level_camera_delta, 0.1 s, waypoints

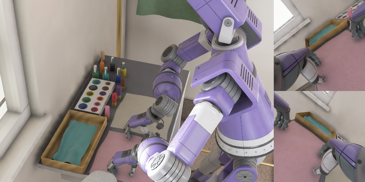R 52 1261 1240, 0 100 0, -97 0 25, 41, tips 15 18 124, 21 75 125, 4 75 125, -12 76 122. L 2 1261 1061, 0 100 0, 97 0 -26, 42, tips 15 -18 124, 21 -75 125, 4 -76 126, -12 -76 122. Base. Camera 1281, 3 63 78, 100 -4 0

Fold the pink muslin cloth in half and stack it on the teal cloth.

R500502500500501500500t500500500i500499500m500500500r500500500 L500503500499499499500t500500500i500500500m500500500r500500500 B500500500
